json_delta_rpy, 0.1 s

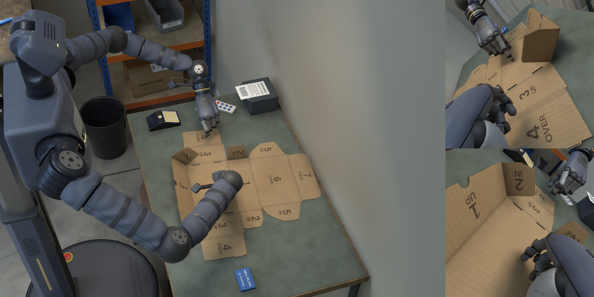R 509 -73 16, 1 1 -100, 6 100 1, 55, tips 14 -2 124, 14 91 125, 6 44 73, -9 41 65, -21 40 59. L 528 219 29, 1 -14 -99, -2 99 -14, 29, tips 16 -17 107, 16 -78 108, 6 -44 74, -10 -40 66, -22 -39 59. Base. Camera 221 -1229 1543, 17 66 -74, 97 -25 0

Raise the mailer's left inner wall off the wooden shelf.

{"right": {"grip": 0.54}, "left": {"position": {"x": -1.5, "y": 1.7, "z": -8.2}}}
